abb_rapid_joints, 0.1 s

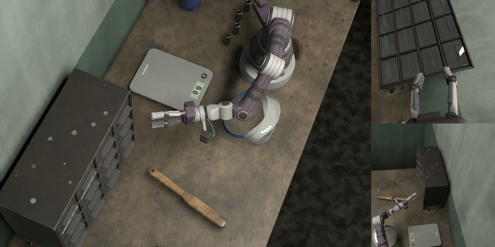R joints -58 70 -21 80 59 -14 -31, 423 145 190, 98 -20 0, 0 0 100, 42. Camera 675 831 1676, -19 -39 -90, -93 37 4
MoveAbsJ [-57.8,69.7,-21.1,79.8,58.7,-14.2,-30.8], vmax, fine, tool0;
g_MoveTo 41.5;

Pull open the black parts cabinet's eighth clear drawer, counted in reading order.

MoveAbsJ [-56.8,70.5,-21.6,77.4,57.3,-13.8,-32.2], vmax, fine, tool0;
